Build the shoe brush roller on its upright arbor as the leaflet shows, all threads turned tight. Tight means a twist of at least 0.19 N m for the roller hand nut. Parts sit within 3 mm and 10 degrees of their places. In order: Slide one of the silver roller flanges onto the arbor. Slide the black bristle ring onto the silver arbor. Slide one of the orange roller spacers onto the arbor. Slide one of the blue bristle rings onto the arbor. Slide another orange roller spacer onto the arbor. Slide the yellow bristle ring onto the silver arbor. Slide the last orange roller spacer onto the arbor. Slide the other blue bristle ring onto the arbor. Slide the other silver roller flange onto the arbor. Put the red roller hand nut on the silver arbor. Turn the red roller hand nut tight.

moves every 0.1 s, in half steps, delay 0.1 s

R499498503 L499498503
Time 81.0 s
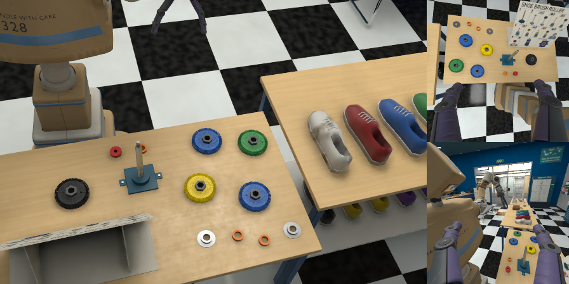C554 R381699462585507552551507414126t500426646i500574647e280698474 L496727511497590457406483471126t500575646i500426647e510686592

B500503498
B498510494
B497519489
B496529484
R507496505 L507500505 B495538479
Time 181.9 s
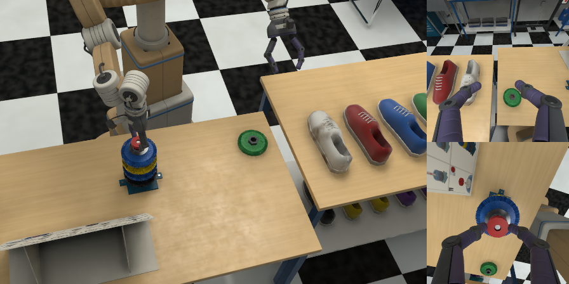C554 R469789457500600500455500589035t500474646i500525646e441737510 L581759513523567429405500469061t500539646i500462647e562743610

R497498502500604500500t500517494i500475491
R497498502499610498500
R497498502500610500500
R498498501500608500500
R498498501500608500500
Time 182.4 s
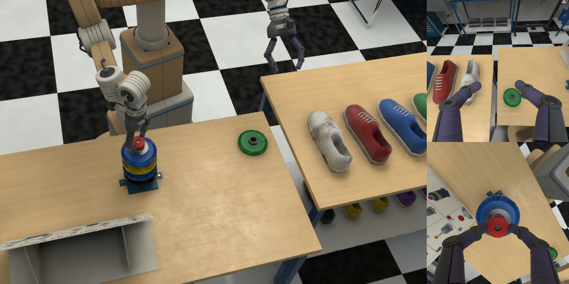C554 R469789457500600501548500588034t500474646i500525646e437740512 L581759513523567429405500469061t500539646i500462647e562743610

R497498502500610500500
R497498502500608500500
R497498499500608500500
R496498500500606500500
R497498502497608499500
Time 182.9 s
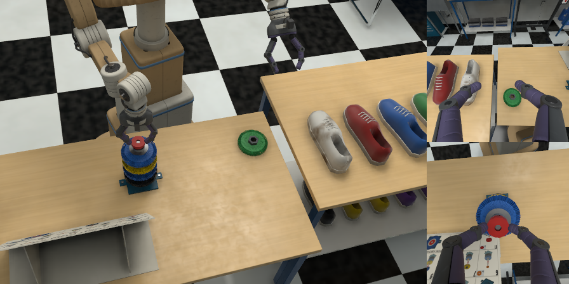C554 R469789457500600501600500506034t500474646i500526646e433741512 L581759513523567429405500469061t500539646i500462647e562743610

R496498500498610501500
R496496500500608500500
R496498500500608500500
R496498500500610500500
R496496500500610500500
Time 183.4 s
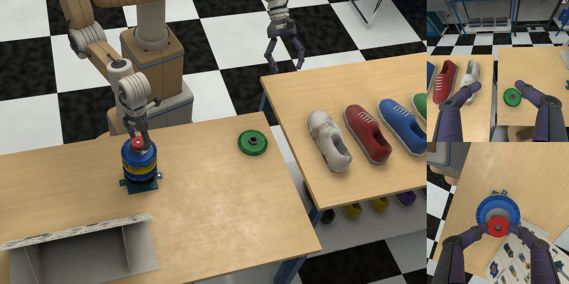C554 R469789457500600500557500418034t500474646i500526646e430742512 L581759513523567429405500469061t500539646i500462647e562743610

R496498500500608500500
R496498500500608500500
R496496500500606500500
R496498500500608500500
R497498502500608500500
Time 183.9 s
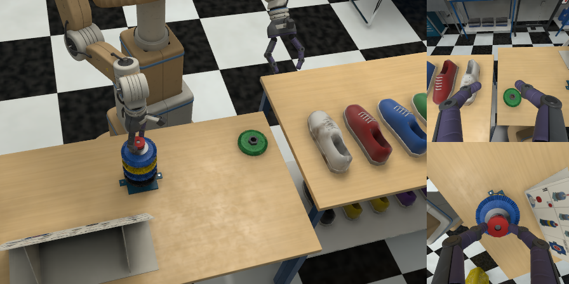C554 R469789457500600500461500408034t500474646i500525646e428741509 L581759513523567429405500469061t500539646i500462647e562743610

R497496502500608500500
R497498502500608500500
R497498502500608500500
R497496502501608502500
R497498502501608502500
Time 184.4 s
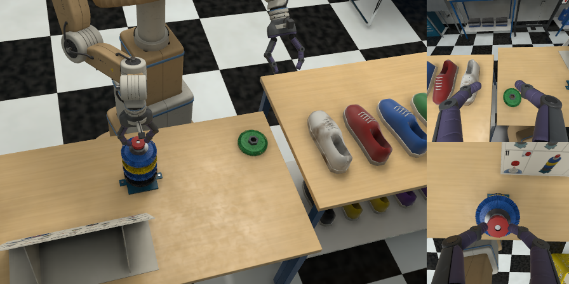C554 R469789457500600500401500484034t500474646i500525646e427740505 L581759513523567429405500469061t500539646i500462647e562743610

R497498502500608500500
R497496502500606500500
R497496502500606500500e509492488
R497498502500608500500
R497498502500602500500e507496496
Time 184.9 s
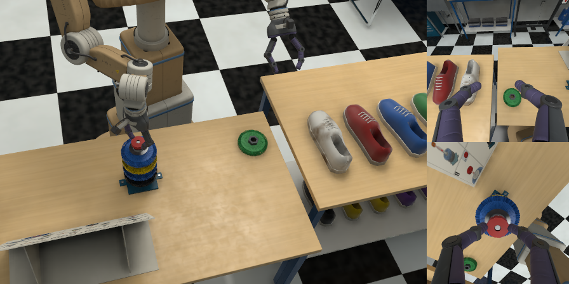C554 R469790457500600500434500575034t500474646i500525646e428737501 L581759513523567429405500469061t500539646i500462647e562743610

R498496501500564500500
R498496501500524500500
hold
hold
R497496502500500500500t500509498i500487497
R497494502t500499500i500499500
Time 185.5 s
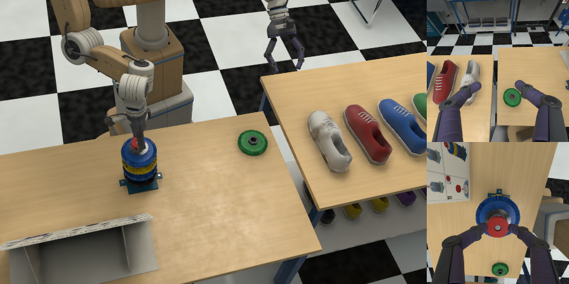C554 R469790457500600500467500594034t500474646i500525646e429737500 L581759513523567429405500469061t500539646i500462647e562743610

Rt500498500i500502500
R498496501500492500500t500496500i500504500
R498496501500454500500t500495500i500506500
R498496501500414500500t500497500
R497498502500394500500i500503500
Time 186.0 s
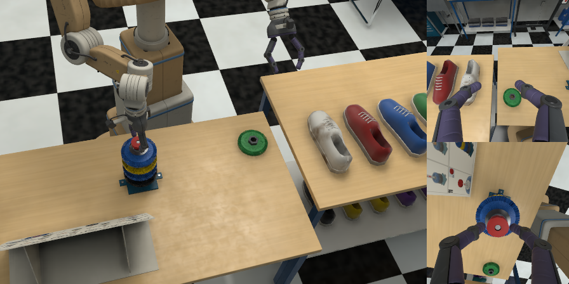C554 R469789457499600500447500585045t500468646i500531647e428737500 L581759513523567429405500469061t500539646i500462647e562743610

R497498502500392500500
R498496501499394498500
R498498504499392498500
R497498502499390498500
R498498501500392500500
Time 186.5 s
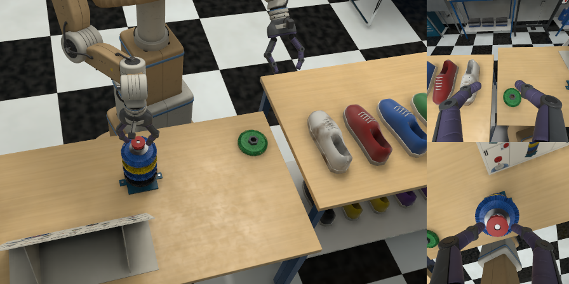C554 R469789457500600500400500500048t500468646i500532647e427740505 L581759513523567429405500469061t500539646i500462647e562743610

R498498501500392500500
R499498503500394500500
R498496501499394498500
R497496502501394497500
R497498502500392500500
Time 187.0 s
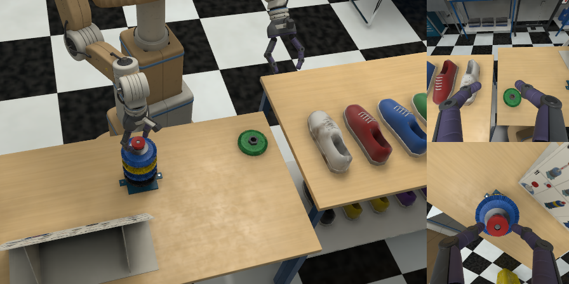C554 R469789457500600500447500415048t500468646i500532647e428741509 L581759513523567429405500469061t500539646i500462647e562743610

R498498501500392500500
R498498501500392500500
R498498501500394500500
R498498501500394500500
R498498501500394500500
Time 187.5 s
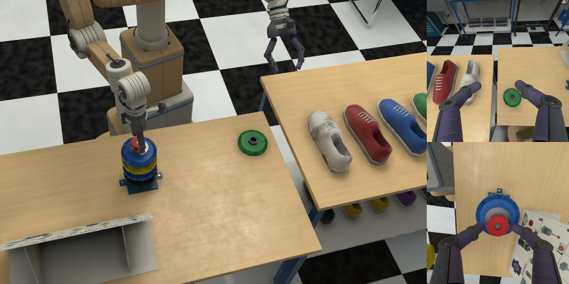C554 R469789457500600500544500410048t500468646i500532647e430742512 L581759513523567429405500469061t500539646i500462647e562743610

R497498502500392500500
R497496502500392500500
R498496501500390500500
R498498501500392500500
R498498501500392500500
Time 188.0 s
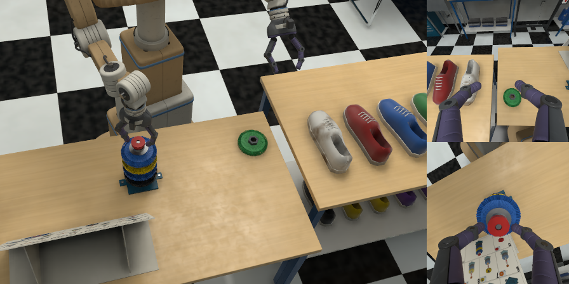C554 R469789457500600500600500490048t500468646i500532647e433741513 L581759513523567429405500469061t500539646i500462647e562743610

R498498501501392502500
R497498502501392502500
R498496501500394500500
R498496501500396500500
R497498502500394500500
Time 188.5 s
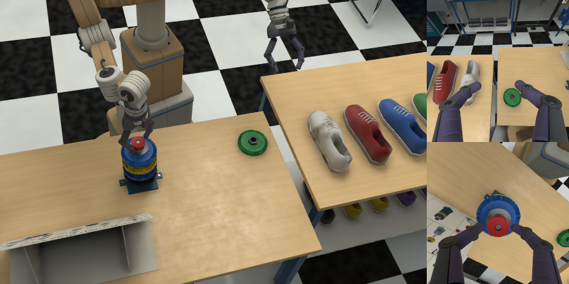C554 R469789457500600500561500579048t500468646i500532647e437740512 L581759513523567429405500469061t500539646i500462647e562743610

R497498502500392500500
R497496502500394500500
R498496501501392502500e509490488
R498498501501398502500e502496492
R497498502500436500500
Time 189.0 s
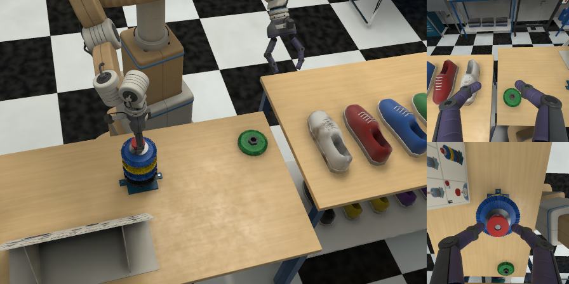C554 R469789457499600500466500594048t500468646i500532647e441737510 L581759513523567429405500469061t500539646i500462647e562743610

R497496502500478500500
R498496501500496500500
hold
Rt500505500i500494500
R497500502
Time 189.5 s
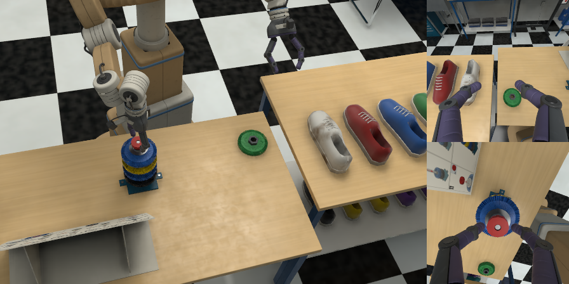C554 R469789457499600500448500586047t500468646i500532647e441737510 L581759513523567429405500469061t500539646i500462647e562743610

Rt500505500
R498500501t500501500i500494500
Rt500506499i500491498
Rt500512496i500482494
R498498501499508498500t500517494i500475490
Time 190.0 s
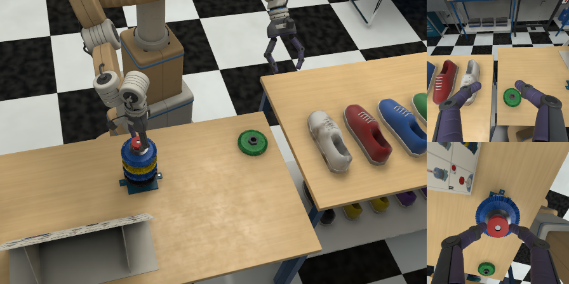C554 R469790457499600500449500586037t500472646i500527647e440737509 L581759513523567429405500469061t500539646i500462647e562743610

R498498501499546498500i500476491
R498496501500586500500t500517495i500475491
R497496502500604500500t500516495
R497498502500608500500
R498498501500608500500
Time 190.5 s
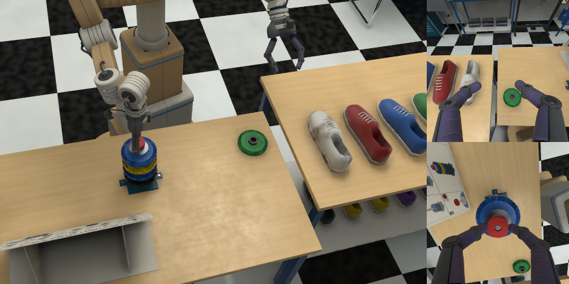C554 R469790457500600500509500600035t500474645i500526646e438739511 L581759513523567429405500469061t500539646i500462647e562743610

R498496501499608498500
R498498501499608498500
R498498501500608500500
R498496501500606500500
R497496499500606500500
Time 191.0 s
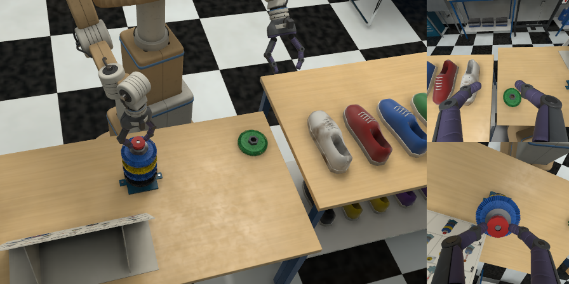C554 R469790457500600501589500545035t500474645i500526646e434741512 L581759513523567429405500469061t500539646i500462647e562743610

R498498501500608500500
R498498501498610501500
R496496500498608501500
R496496500500608500500
R497498499500608500500
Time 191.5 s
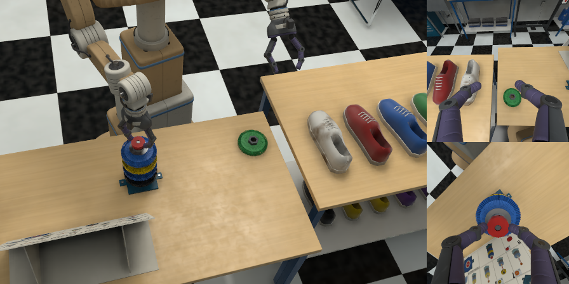C554 R469790457500600500586500448035t500474645i500526646e431742512 L581759513523567429405500469061t500539646i500462647e562743610

R497498499500610500500
R496496500499606498500
R496496500500608500500
R497498502500610500500
R497498502500608500500
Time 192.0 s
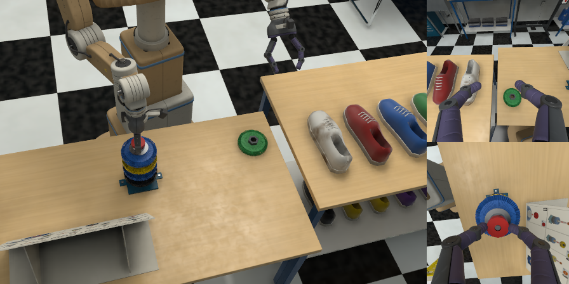C554 R469790457500600500501500400035t500474646i500526646e428742510 L581759513523567429405500469061t500539646i500462647e562743610

R497496502500608500500
R497496502500608500500
R497498502500608500500
R497498502500610500500
R497496502500610500500
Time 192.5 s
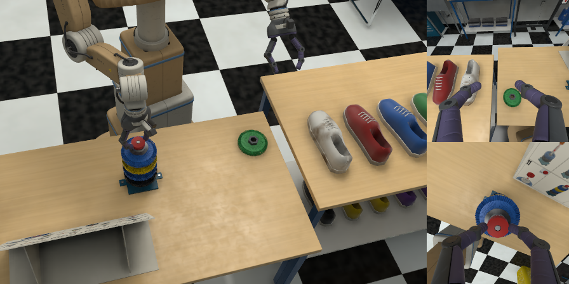C554 R469790457500600500415500447035t500474646i500526646e427741507 L581759513523567429405500469061t500539646i500462647e562743610

R497496502501606502500
R497498502501608502500
R498498501500606500500
R497496502500608500500
R497496502500606500500e509490488
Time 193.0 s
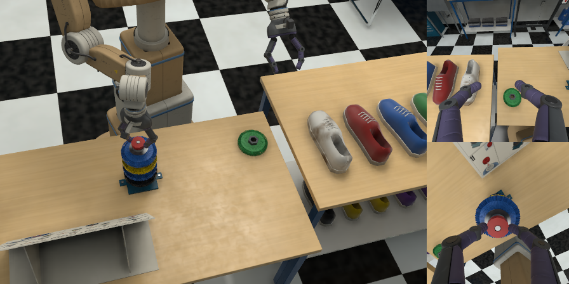C554 R469790457500600500410500543035t500474646i500526646e428738502 L581759513523567429405500469061t500539646i500462647e562743610

R498498501500610500500e509494495
R498496501500602500500
R498496501500564500500
hold
hold
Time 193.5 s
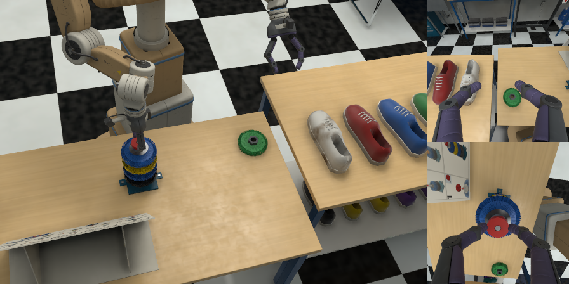C554 R469790457500600500467500595035t500474646i500526646e429736500 L581759513523567429405500469061t500539646i500462647e562743610

hold
Rt500509498i500487497
R498494501t500501500i500499500
Rt500498500i500502500
R497496502500494500500t500496500i500503500
R497496502500456500500t500496500i500503500
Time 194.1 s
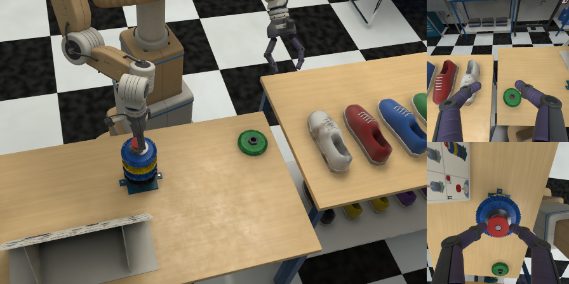C554 R469790457500600500466500594040t500472646i500529647e429736499 L581759513523567429405500469061t500539646i500462647e562743610

R497496502500414500500
R499496503500392500500
R499498503500390500500t500499500i500501500
R497498502499392498500i500501500
R497498502499392498500
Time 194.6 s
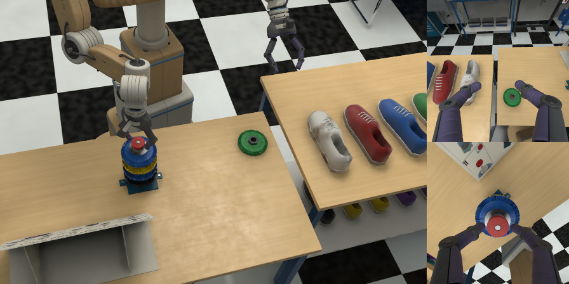C554 R469790457500600500407499538046t500468646i500531647e428738503 L581759513523567429405500469061t500539646i500462647e562743610

R498498501500392500500
R498498501500390500500
R498496501499390498500
R497496502499392498500
R497498502500390500500
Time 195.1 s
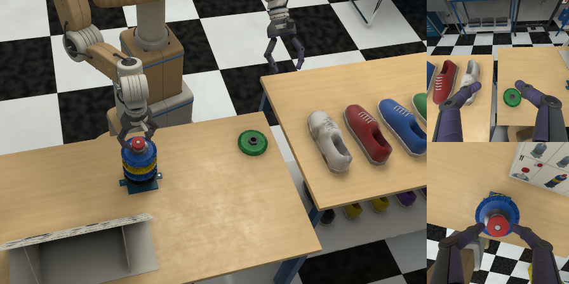C554 R469790457500600500420500441047t500468646i500531647e428741507 L581759513523567429405500469061t500539646i500462647e562743610

R498498501500392500500
R498498501500392500500
R497498502502390499500
R497498502502392499500
R498498501499392498500
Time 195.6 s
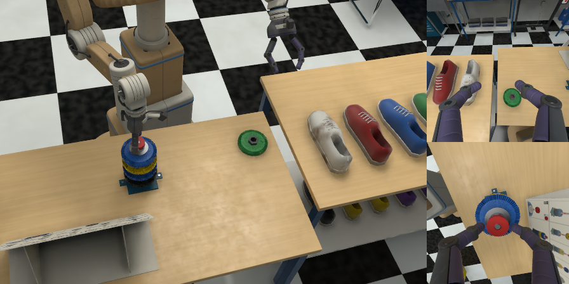C554 R469790457500600500508500400047t500468646i500531647e429742511 L581759513523567429405500469061t500539646i500462647e562743610

R498496501499390498500
R498496501500392500500
R498498501500392500500
R498498501500392500500
R498498501500392500500
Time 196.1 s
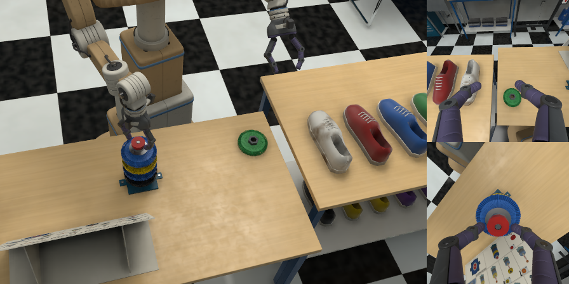C554 R469790457500600500589500455047t500468646i500531647e431742513 L581759513523567429405500469061t500539646i500462647e562743610

R498498501500390500500
R498498501500392500500
R497496502500390500500
R497496502500390500500
R498498501500390500500
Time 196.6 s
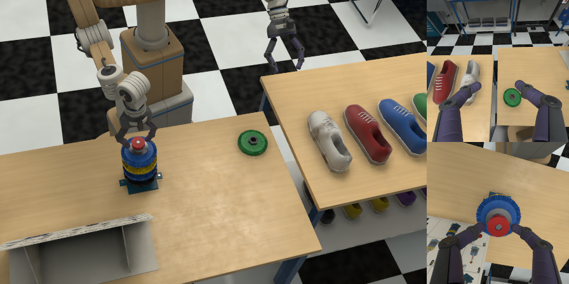C554 R469790457500600500585500553047t500468646i500531647e435741512 L581759513523567429405500469061t500539646i500462647e562743610

R498498501500392500500e521486484
R497498502500390500500
R499496503500392500500
R497496502500390500500
R498496501500392500500e502494492
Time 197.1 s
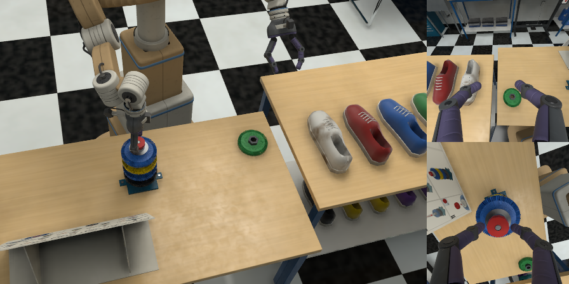C554 R469790457500600500497500600047t500468646i500531647e440738510 L581759513523567429405500469061t500539646i500462647e562743610

R498496501498400501500
R497498502498436501500e495500496
R498498501500478500500
hold
hold
